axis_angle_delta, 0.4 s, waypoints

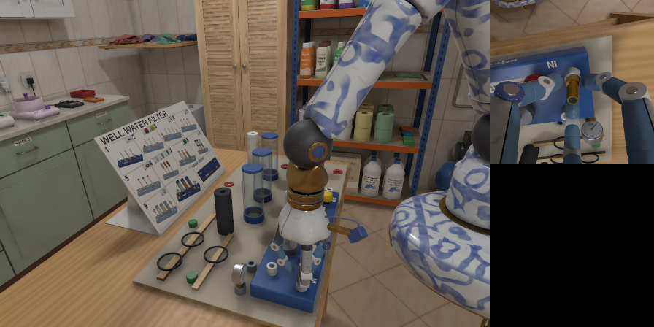R 387 234 887, 1 0 -100, 64 77 1, 27, tips 0 -21 147, 18 11 146, -19 11 146. Base. Camera 304 675 1308, 35 -84 -41, -93 -37 -4

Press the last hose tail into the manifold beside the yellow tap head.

position: 0.1 0.0 5.7; rotation: 0.00 -0.01 -1.00 1.0; gripper: 2.7; thumb: 0.0 0.0 0.0; index: 0.0 0.0 0.0; middle: 0.0 0.0 -0.1
base: 0.0 0.0 0.0
